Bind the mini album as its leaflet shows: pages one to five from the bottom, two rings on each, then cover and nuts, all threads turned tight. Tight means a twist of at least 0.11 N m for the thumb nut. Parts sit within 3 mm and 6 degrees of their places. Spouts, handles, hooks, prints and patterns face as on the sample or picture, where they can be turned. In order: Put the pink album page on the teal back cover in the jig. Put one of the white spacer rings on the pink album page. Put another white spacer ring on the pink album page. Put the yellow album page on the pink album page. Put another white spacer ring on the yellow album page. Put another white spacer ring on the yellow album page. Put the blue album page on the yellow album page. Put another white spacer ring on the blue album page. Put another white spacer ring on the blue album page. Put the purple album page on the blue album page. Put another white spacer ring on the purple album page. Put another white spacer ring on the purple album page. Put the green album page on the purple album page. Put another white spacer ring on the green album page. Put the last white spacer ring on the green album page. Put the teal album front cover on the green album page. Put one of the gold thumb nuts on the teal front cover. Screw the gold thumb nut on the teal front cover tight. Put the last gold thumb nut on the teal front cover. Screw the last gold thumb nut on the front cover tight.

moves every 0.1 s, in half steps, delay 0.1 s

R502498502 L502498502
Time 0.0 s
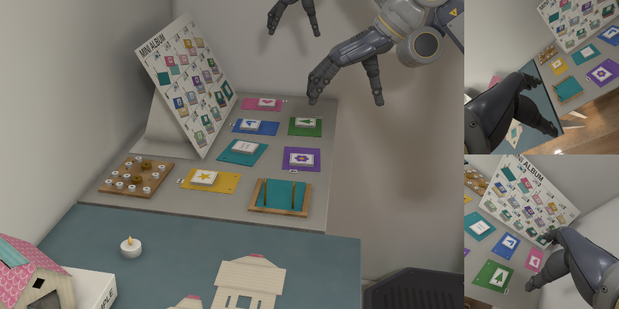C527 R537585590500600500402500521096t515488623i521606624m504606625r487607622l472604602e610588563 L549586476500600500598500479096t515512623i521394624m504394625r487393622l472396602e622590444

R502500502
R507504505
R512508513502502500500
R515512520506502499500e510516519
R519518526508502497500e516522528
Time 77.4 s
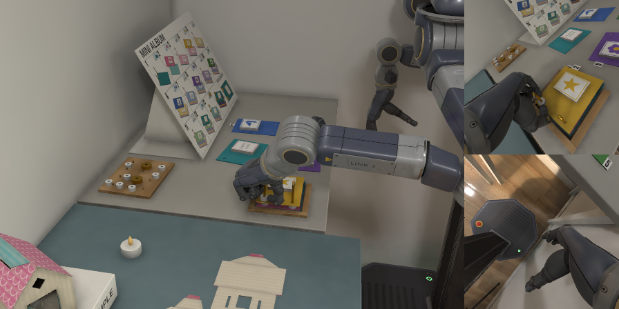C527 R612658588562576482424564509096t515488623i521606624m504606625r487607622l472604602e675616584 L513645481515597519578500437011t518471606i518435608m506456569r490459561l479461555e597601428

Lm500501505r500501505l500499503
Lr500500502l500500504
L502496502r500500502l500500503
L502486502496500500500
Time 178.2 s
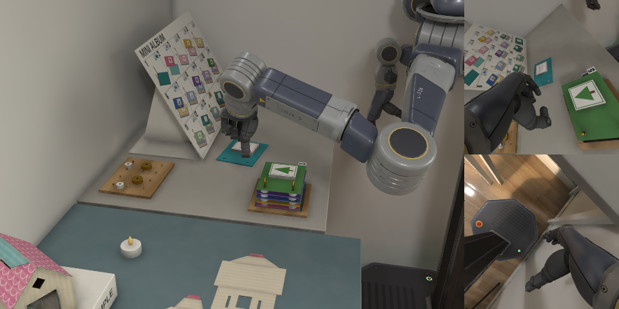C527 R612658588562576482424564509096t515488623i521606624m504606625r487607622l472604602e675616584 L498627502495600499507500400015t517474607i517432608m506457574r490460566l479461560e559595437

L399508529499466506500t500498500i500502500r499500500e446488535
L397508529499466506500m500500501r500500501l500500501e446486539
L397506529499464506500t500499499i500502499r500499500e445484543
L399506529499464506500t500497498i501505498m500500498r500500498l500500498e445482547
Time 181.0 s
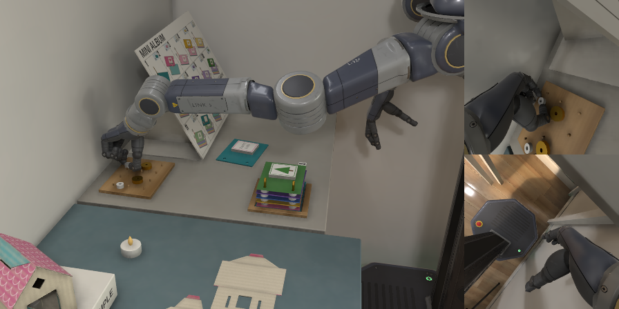C527 R612658588562576482424564508096t515488623i521606624m504606625r487607622l472604602e675615584 L435647518491599490571500429007t517468606i518436608m506456574r490460566l478461559e529589477

Li501505500
Lt501498500i501505500
L502500498500500500500t500501500i500501500
Lt500500499i500502499m500500499r500500499
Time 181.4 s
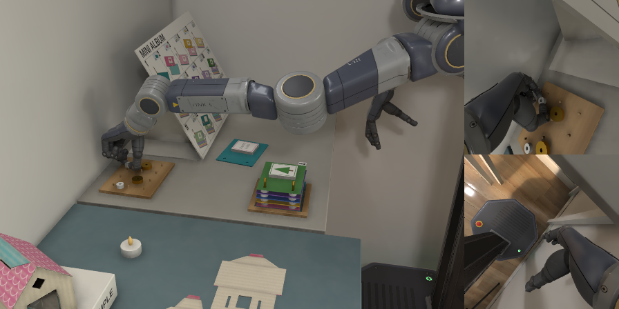C527 R612658588562576482424564508096t515488623i521606624m504606625r487607622l472604602e675615584 L435647518491599491571500429004t518467606i518440608m506456574r490460566l478461559e529589477

Lt500497498i500504498m500500497r500500497l501500497
Lt501495497i501505497
Lm500500497r500500497
Lt501495498i501506498m500500497r500500497l501499498
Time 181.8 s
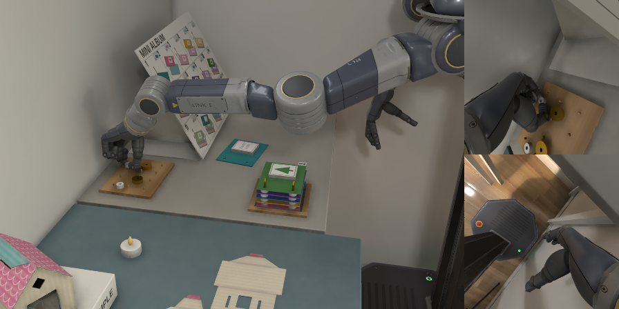C527 R612658588562576482424564508096t515488623i521606624m504606625r487607622l472604602e675616584 L435647518491599491571500429003t518466605i518440607m506456571r490460563l479461557e529589477

Lt500495499m500500497l501499498
Lm500500497r500500497l500500498
Lm500500497r500500497l500500498
L502498500m500500497l500500498
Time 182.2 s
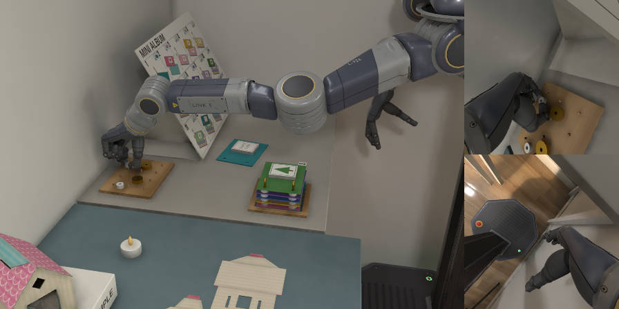C527 R612658588562576482424564508096t515488623i521606624m504606625r487607622l472604602e675615584 L435647518491599491571500429003t518466606i518441608m506456567r490460560l479460554e529589477

L502488500m500500497r500499497l500499498
L504472500
L510448499500498500500m500499498l500499498
L521434491500492500500e506474455
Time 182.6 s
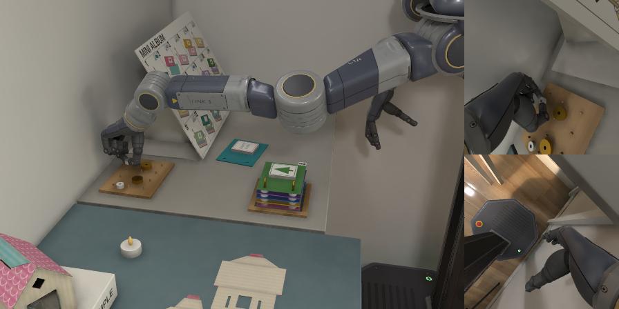C527 R612658588562576482424564508096t515488623i521606624m504606625r487607622l472604602e675615584 L436642518491599490571500430003t518466606i518441608m507456564r490459557l478459552e529588474

L546442480500484500500m500499498r500499499l500499499
L571460469500478500500
L586478463500472500500
L594488462502468500500i501506497r499498499e554504417
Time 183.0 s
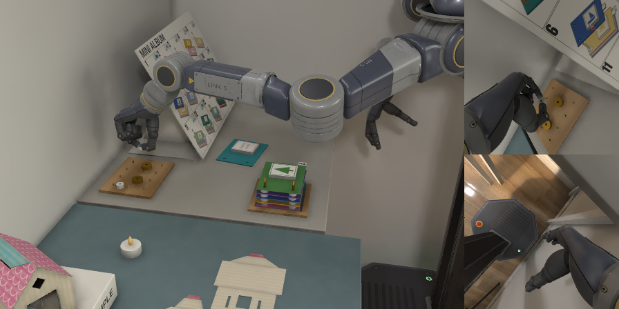C527 R612658588562576482424564508096t515488623i521606624m504606625r487607622l472604602e675616584 L449632511492599489582500442003t518466606i518441608m507455562r490458556l478458551e537586456

L596492462502468498500e555502427
L596492460500468498500
L596492460500468498500
L596492460500468498500
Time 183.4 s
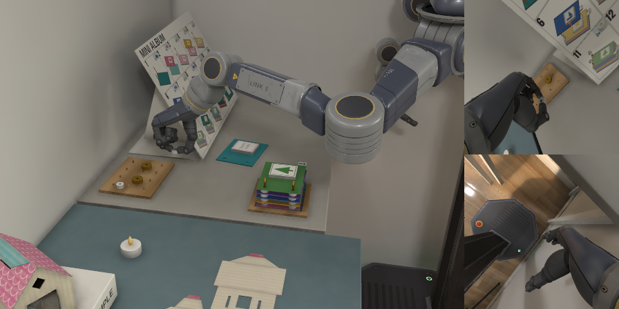C527 R612658588562576482424564508096t515488623i521606624m504606625r487607622l472604602e675616584 L470631502495599488593501464003t518466606i518441608m507455562r490457556l478458551e550588441

L596494460500468498500e555506459
L594492460500468498500
L594492458500468498500
L596494458500468498500
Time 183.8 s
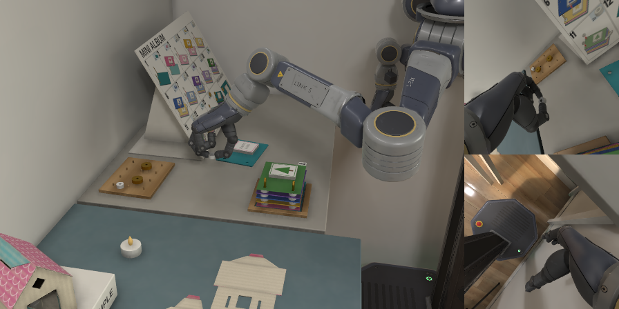C527 R612658588562576482424564508096t515488623i521606624m504606625r487607622l472604602e675616584 L491629493498599488599501487003t518466606i518441608m507455562r490457556l478458551e563590432

L596494460498468498500e557508475
L596492460498468498500e558504477
L596492458500468498500e560504482
L594492460500468498500e564508482
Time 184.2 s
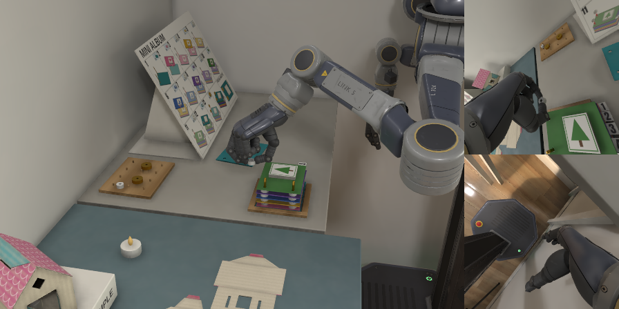C527 R612658588563576482424564508096t515488623i521606624m504606625r487607622l472604602e674616584 L512628484501599488599501512003t518466606i518441608m507455562r490457556l478458551e577593427

L586494463500470498500e559508489
L573498469500474498500e554508493
L548508478498484498500
L523518489498492498500
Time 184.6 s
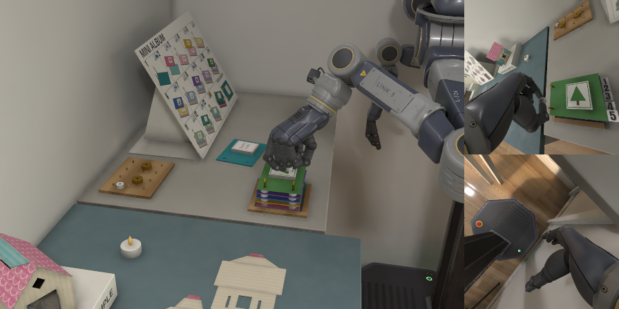C527 R612658588562576482424564509096t515488623i521606624m504606625r487607622l472604602e674616584 L527628477503599488595501530003t518466606i518441608m507455562r490457556l478458551e590594425

L508514497
L502504502500500498500
L500500502
hold
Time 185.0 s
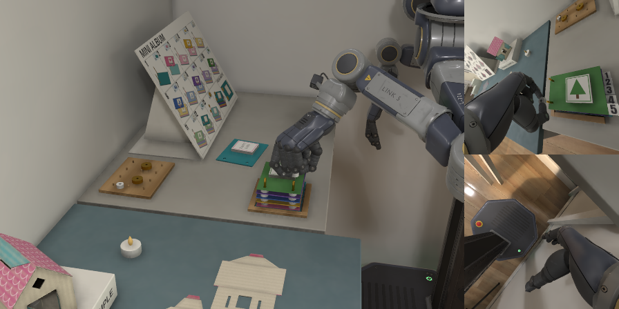C527 R612658588562576482424564509096t515488623i521606624m504606625r487607622l472604602e675616584 L528629477504599488595500531003t518466606i518441608m507455562r490457556l478458551e591595425

hold
L500506500
L500514500
L500516500
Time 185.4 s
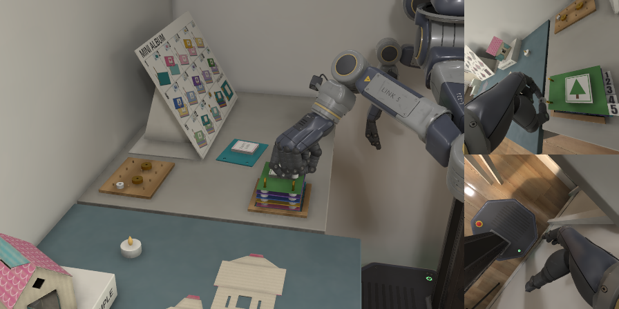C527 R612658588562576482424564509096t515488623i521606624m504606625r487607622l472604602e675616584 L528631476504599488595500531003t518466606i518441608m507455562r490457556l478458551e592596426

L500512500
L500508502
L500506502
L502504502
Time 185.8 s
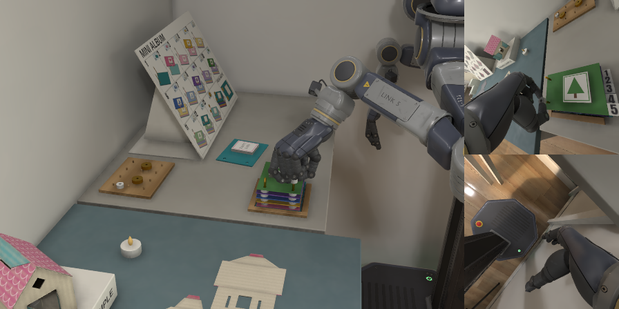C527 R612658588562576482424564509096t515488623i521606624m504606625r487607622l472604602e675616584 L528633476504599487595500531003t518466606i518441608m507455562r490457556l478458551e593596426

hold
hold
hold
L500510500
L500520500
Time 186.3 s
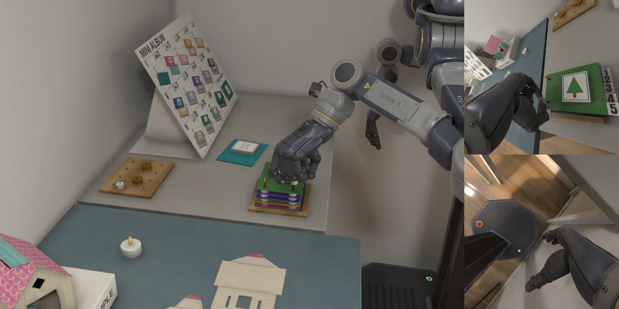C527 R612658588562576482424564509096t515488623i521606624m504606625r487607622l472604602e675616584 L528634476504599488595500531003t518466606i518441608m507455562r490457556l478458551e594597426

L502520502
L502514502t500497499i501505497
L500506500t500499499i500502499
Lt500501500i500499500
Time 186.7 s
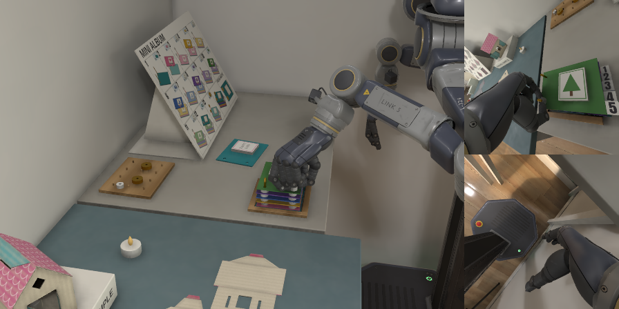C527 R612658588562576482424564509096t515488623i521606624m504606625r487607622l472604602e675616584 L528638476504599488595500531003t518466606i518441608m507455562r490457556l478458551e595598426

Lt500502500i500498500
Lt500504501i500497500
Lt500504500i500496500
Li499496500m500500501
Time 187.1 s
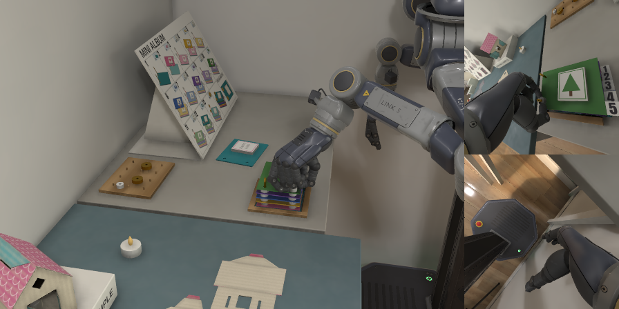C527 R612658588562576482424564509096t515488623i521606624m504606625r487607622l472604602e675616584 L528638476504599488595500531008t518469606i518438608m507455562r490457556l478458551e595598426

Lm500501505r500501502l500500503
L502500502m500501506r500502506l501502505
Lm500500506r500502504l501503505
Lm500500506r500502506l501502505
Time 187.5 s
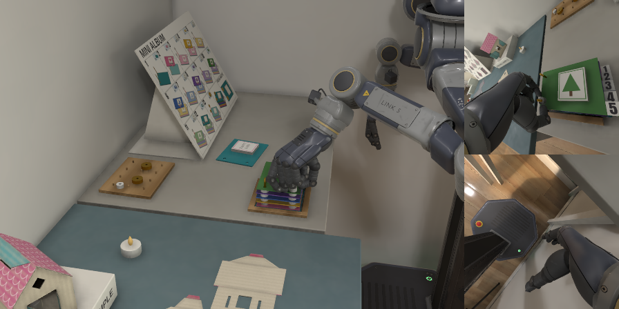C527 R612658588562576482424564509096t515488623i521606624m504606625r487607622l472604602e675616584 L528638476504599488595500531011t518471606i517435608m507456567r490458559l478459554e595598426

Lr500501504
Lm500501503
L500496500
L500484500504500501500r500500501
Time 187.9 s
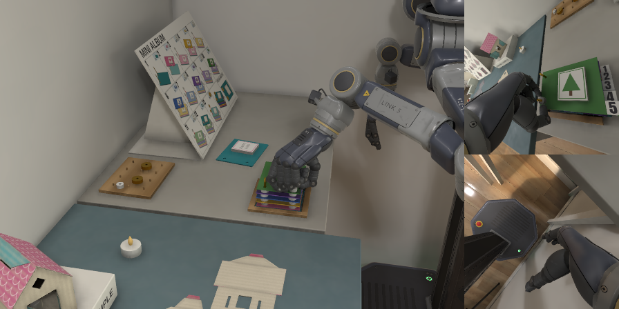C527 R612658588562576482424564509096t515488623i521606624m504606625r487607622l472604602e675616584 L528638476504599488595500531011t518471606i517435608m507457572r490460564l479461558e595598426

L498470500506500503500m500500501
L482456504508496503500r500500501l500500501e477490497
L463450509508490503500t500501501i500499500m500500501r500500501e444492501
L431468515508482503500r500500501e411502515
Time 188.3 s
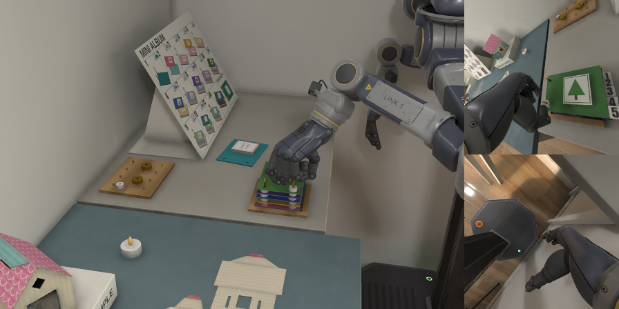C527 R612658588562576482424564509096t515488623i521606624m504606625r487607622l472604602e675616584 L525631477502600493594500533011t518471606i517435608m507457573r490460565l478461559e590596426

L406490520508476503500t500501500m500500501e395508527
L394498523508474503500e394506535
L394498523507472505500e402502540
L396498523507472507500e411498545
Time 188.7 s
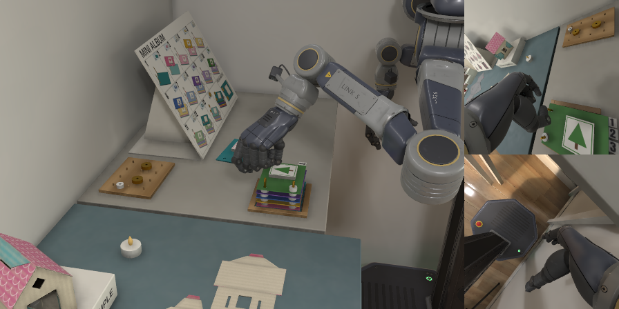C527 R612658588562576483424564509096t515488623i521606624m504606625r487607622l472604602e675616584 L504628481501600500587499550012t518472606i517434608m507457574r490460566l478461559e567597434

L398500521507472507500e419494546
L398500521507472507500e424492550
L396498521505472507500e426488556
L396498521505474509500e431484559
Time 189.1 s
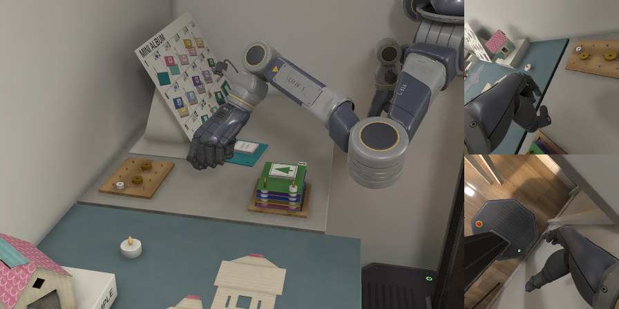C527 R612658588562576483424564509096t515488623i521606624m504606625r487607622l472604602e675616584 L481628486497600505574499567012t518472606i517434608m507457574r490460566l478461559e550595445

L396498521505474509500e437482562
L398498521505472509500e438478570
L398498521505472511500e439472576
L398500519503474512500
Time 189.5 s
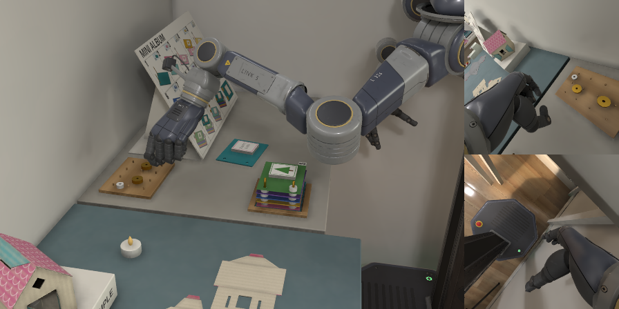C527 R612658588562576483424564509096t515488623i521606624m504606625r487607622l472604602e675615584 L457628491490599509559499581012t518472606i517434608m507457574r490460566l478461559e536590460

L402504518503474510500
L425516513503480510500
L451530508501486508500
L472542501499492506500
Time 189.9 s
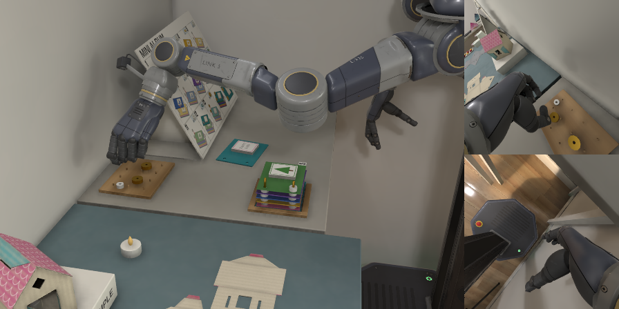C527 R612658588562576482424564508096t515488623i521606624m504606625r487607622l472604602e675616584 L438631496484598510545499590012t518472606i517434608m507457574r490460566l478461559e528586478

L488546499
L498542498
L500532498
L502518500
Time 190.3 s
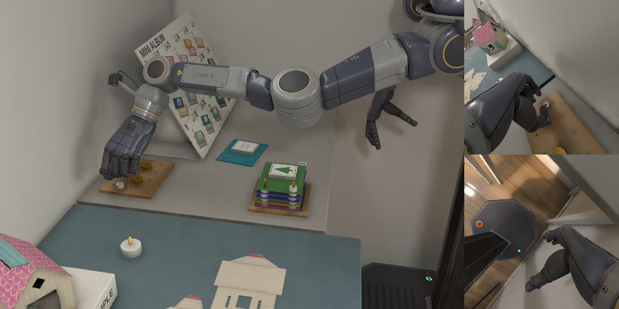C527 R612658588562576482424564508096t515488623i521606624m504606625r487607622l472604602e675615584 L435641496482598509542500591012t518472606i517434608m507457574r490460566l478461559e528590482

L502504500
hold
hold
hold
L502506500500496500500
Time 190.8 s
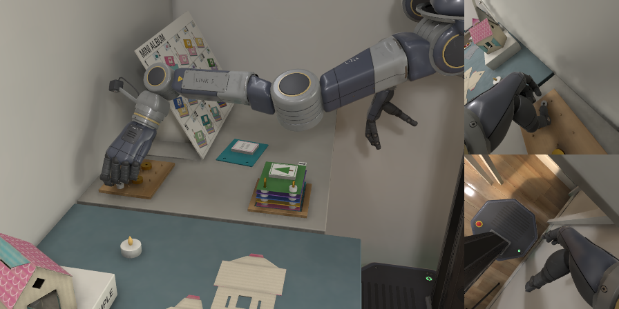C527 R612658588562576482424564508096t515488623i521606624m504606625r487607622l472604602e675616584 L435643496481598509543500590012t518472606i517434608m507457574r490460566l478461559e528590482

L502514500500494500500
L502516502
L502512500
L502512500
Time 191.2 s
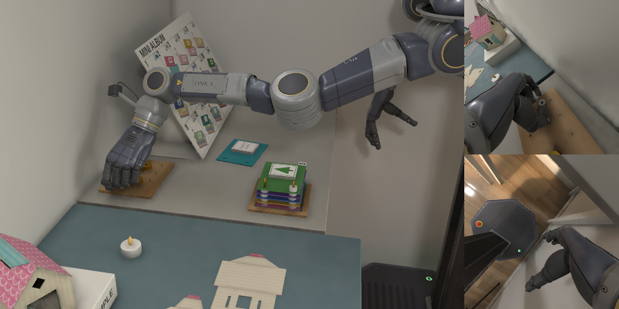C527 R612658588562576482424564508096t515488623i521606624m504606625r487607622l472604602e675616584 L435646496481598508540500592012t518472606i517434608m507457574r490460566l478461559e528591484

L504510500
L504506501
hold
hold
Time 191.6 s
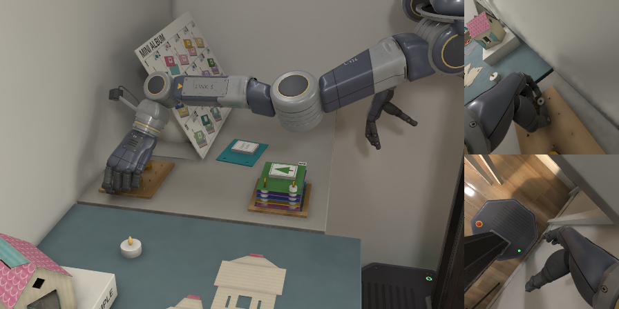C527 R612658588562576482424564508096t515488623i521606624m504606625r487607622l472604602e675616584 L435648496481598508540500592012t518472606i517434608m507457574r490460566l478461559e528591484

Lt500496500i501504500
Lt500495500i501505500
hold
Li500505500
Li500504500
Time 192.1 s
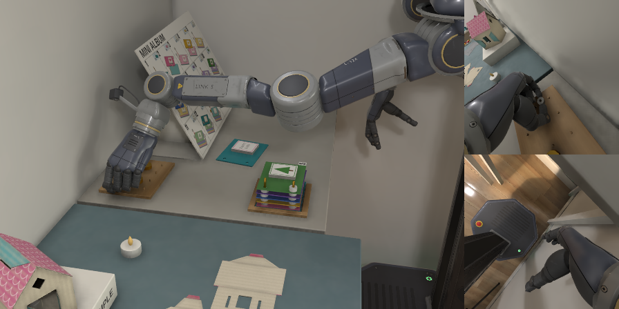C527 R612658588562576482424564508096t515488623i521606624m504606625r487607622l472604602e675616584 L435648496481598508540500592006t518468606i518439608m507457574r490460566l478461559e528592484

Lt500498500
Lt500501500i500501500
Lt500499499i500503498m500500499r500500499l501500499
Lt500496498i501505497m500500497r500500497l501500497
hold
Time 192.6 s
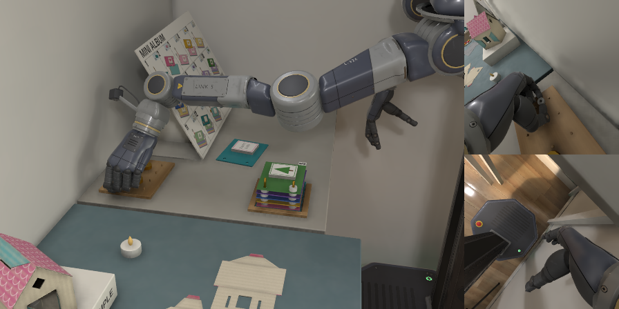C527 R612658588562576482424564508096t515488623i521606624m504606625r487607622l472604602e675616584 L435648496481598508540500592004t518468606i518441608m507457574r490460565l479461559e528592484

Lt500494498i501506498m500500497r500500497
Lt500496498m500500497r500500497l501500498
Lt500498499i501504499m500500497l501499498
Li501503499m500500497r500500497l500500498
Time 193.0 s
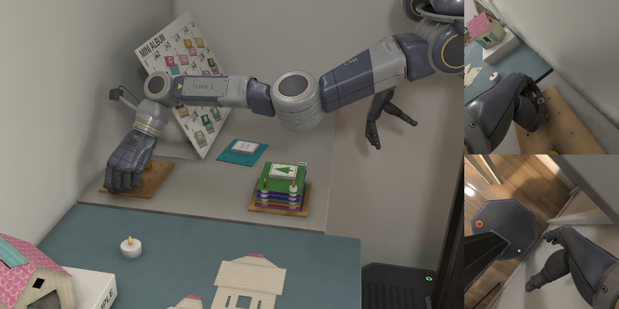C527 R612658588562576482424564508096t515488623i521606624m504606625r487607622l472604602e675616584 L435648496481598508540500592003t518467606i518441608m507457570r490460561l479461556e528592484

Lm500500497r500499498l500499498
L500496500m500499498
L500486500t500499499r500498500
L502470500e497484490
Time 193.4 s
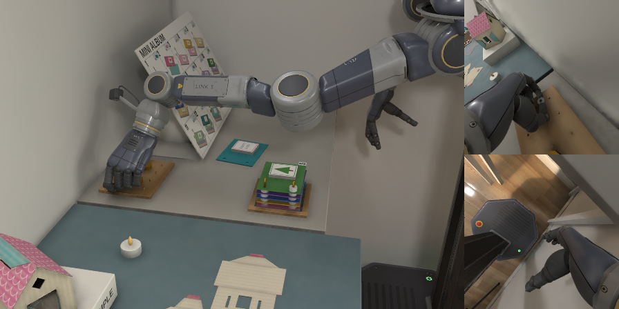C527 R612658588562576482424564508096t515488623i521606624m504606625r487607622l472604602e675616584 L435647496481598508540500592003t518467606i519441608m507456566r490459559l479459553e528591484

L508446499500502500500e497478476
L516432498500508500500
L529444492500520500500
L543466491502532500500t500498499i500504498
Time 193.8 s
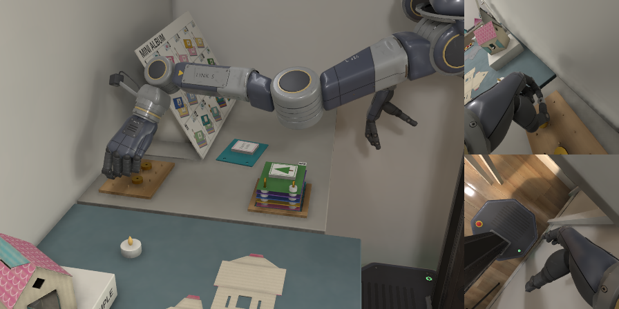C527 R612658588562576482424564508096t515488623i521606624m504606625r487607622l472604602e675615584 L437636495481598509544500590003t518467606i519441608m507456566r490458559l479459553e529589475

L551482490502536500500i500505497r500500499
L551490490500536500500t500497499m500500498r500499498l500499499
L551496492500536500500t500496498i501506497r500499497l500499498e544518434
L551496492500538500500t500497498m500499497e545514438
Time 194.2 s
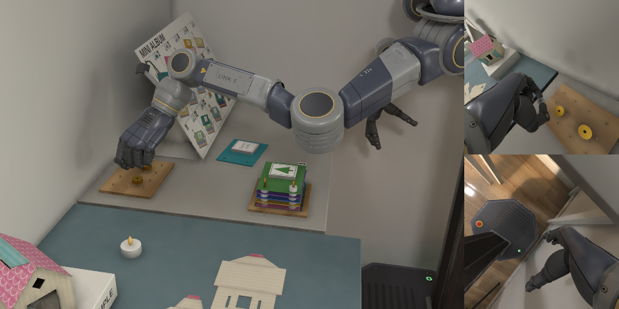C527 R612658588562576482424564509096t515488623i521606624m504606625r487607622l472604602e675615584 L448632493484598514567500575004t518467606i518441608m507456565r490458558l479459553e539594458

L551494492500538500500i501505498m500499499
L551494492500536500500t500499499i501504498r499500500l500500501
L549494492500536498500m500501502r500501501l500501501
L549494490502536498500t499499499r500501502l500501502
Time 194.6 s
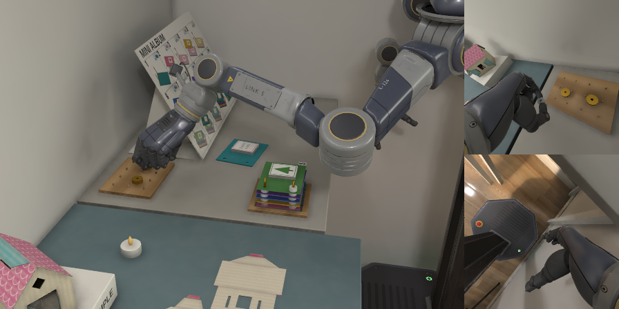C527 R612658588562576482424564509096t515488623i521606624m504606625r487607622l472604602e675616584 L459631491488598517585501553004t518467606i518441608m507455564r490457557l478458552e550598446

L549494490502536500500m500501502e551506457
L549494490500536500500
L551494492500536500500
L551494492500536500500
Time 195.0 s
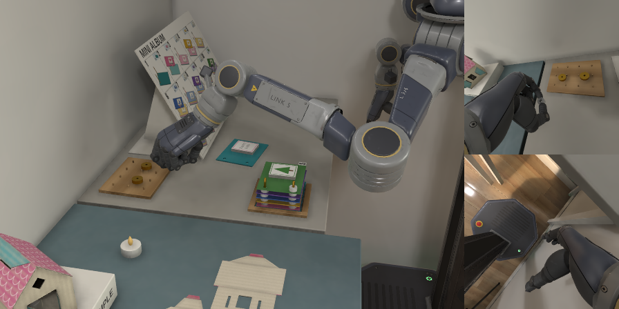C527 R612658588562576482424564509096t515488623i521606624m504606625r487607622l472604602e675616584 L470631489494598520596500528003t518467606i518441608m507456566r490458559l478459553e561599438

L549494492500538500500
L549494492500538500500
L551494492500536498500e545496476
L551494492500536498500e544494478
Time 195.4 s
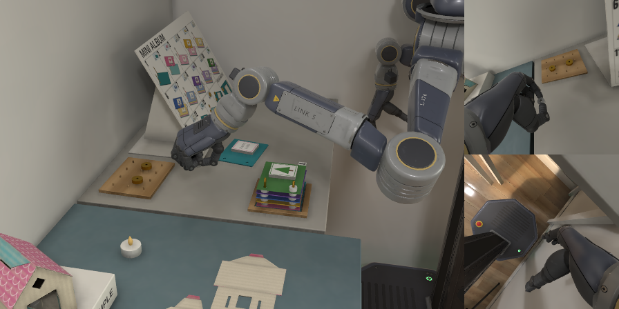C527 R612658588562576482424564509096t515488623i521606624m504606625r487607622l472604602e674616584 L481630487500598521600500500003t518467606i518441608m507456566r490458559l478459553e572600433

L549494492500536500500e542498483
L549494492500536500500
L551494492500538500500
L551494492500538500500
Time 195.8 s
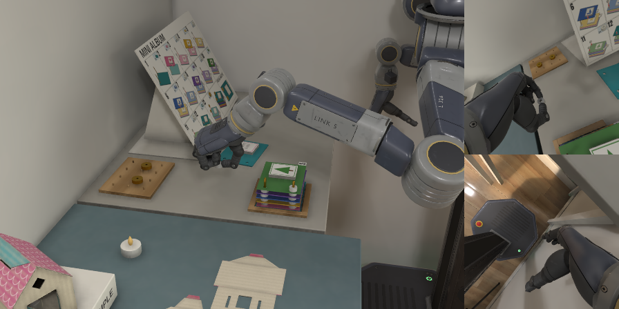C527 R612658588562576482424564509096t515488623i521606624m504606625r487607622l472604602e674616584 L492629485505598520596500472003t518467606i518441608m507456566r490458559l478459553e581600430

L549494492500536500500
L549494492500536498500
L549494492500538498500
L549494492500536500500e522496495
